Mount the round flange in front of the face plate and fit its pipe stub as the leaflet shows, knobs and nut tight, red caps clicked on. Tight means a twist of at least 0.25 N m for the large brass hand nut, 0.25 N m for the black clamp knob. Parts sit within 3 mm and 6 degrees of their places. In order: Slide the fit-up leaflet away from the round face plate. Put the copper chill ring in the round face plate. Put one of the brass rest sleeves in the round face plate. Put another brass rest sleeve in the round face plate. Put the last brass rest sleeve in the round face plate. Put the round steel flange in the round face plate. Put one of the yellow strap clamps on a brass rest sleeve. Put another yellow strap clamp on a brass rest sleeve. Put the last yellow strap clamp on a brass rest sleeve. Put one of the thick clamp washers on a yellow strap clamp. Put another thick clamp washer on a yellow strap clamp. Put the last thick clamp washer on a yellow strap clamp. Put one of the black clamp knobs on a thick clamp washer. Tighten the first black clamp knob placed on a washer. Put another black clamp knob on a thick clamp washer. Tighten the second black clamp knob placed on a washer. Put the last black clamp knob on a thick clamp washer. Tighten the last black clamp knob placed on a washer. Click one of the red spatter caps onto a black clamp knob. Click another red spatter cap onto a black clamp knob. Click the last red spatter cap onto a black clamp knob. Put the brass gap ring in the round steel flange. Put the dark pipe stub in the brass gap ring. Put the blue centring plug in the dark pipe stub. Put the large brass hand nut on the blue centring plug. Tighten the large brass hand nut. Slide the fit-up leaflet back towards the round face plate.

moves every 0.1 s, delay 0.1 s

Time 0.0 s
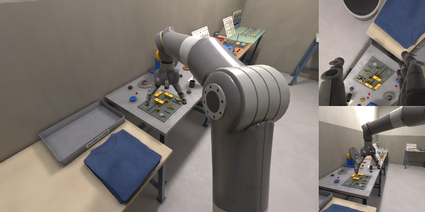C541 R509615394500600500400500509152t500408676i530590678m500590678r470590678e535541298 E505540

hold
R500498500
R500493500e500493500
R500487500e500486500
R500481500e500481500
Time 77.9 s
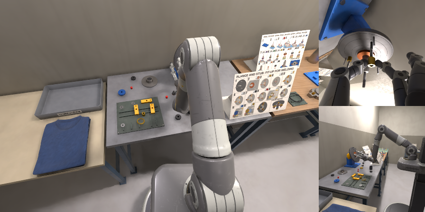C554 R544663436518500598425435513017t500478676i530602672m500518678r470602673e530569341 E500554

hold
R500501501
hold
hold
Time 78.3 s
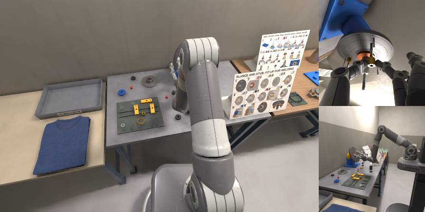C554 R543664437518500598425435513017t500478676i530602672m500518678r470602673e530569341 E500554

R499503507
R497506515
R496509519
R496509519t500506498i500499501m500493498
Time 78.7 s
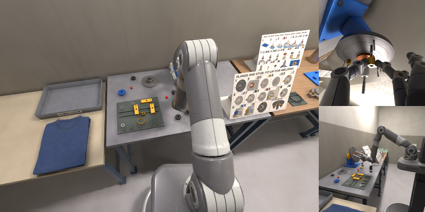C554 R542666441518499598425435513017t500478676i530602672m500518678r470602673e529573343 E500554

R496509519t500507498i500497502m500491497r500497501
R496508518t500508497i500495503m500490496r500496502
R497506514t500508497i500495502m500488496r500496502
R498504509t500509497i500496502m500487495r500496502
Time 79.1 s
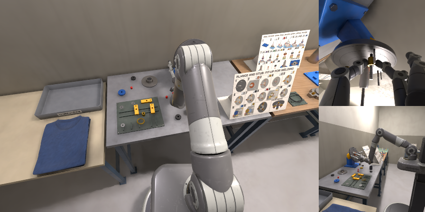C554 R541670449518499598425435513016t500478676i530600674m500518678r470599674e528578346 E500554

R499502505i500497501m500486495
Rt500506498m500490497r500497501
Rt500505498m500492497
Rt500506498m500490497
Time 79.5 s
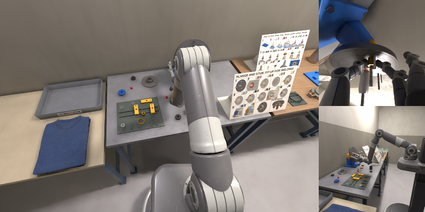C554 R540671451518499598425435513016t500479676i530595676m500518678r470595676e527579347 E500554

R500500500t500507498m500488496
hold
hold
Rm500489496
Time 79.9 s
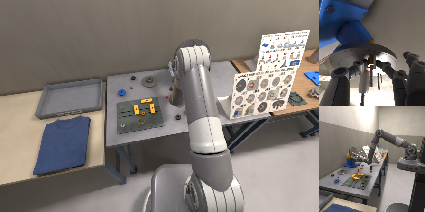C554 R541671451518500598425435513016t500478676i530595676m500518678r470594676e528579347 E500554

Rt500506498m500490497
Rt500503499m500496499
Rt500499500m500501500
Rt500498500m500502500
Rt500497500m500503500
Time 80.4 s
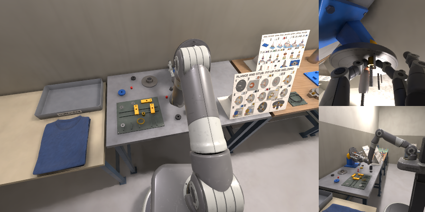C554 R541671451518500598425435513019t500477676i530595676m500520679r470594676e528579347 E500554

Rt500496500m500504500
Rt500492500i500512494m500507500r500513494
Rt500492500i500517491r500520489
Rt500492500i500517490r500519489
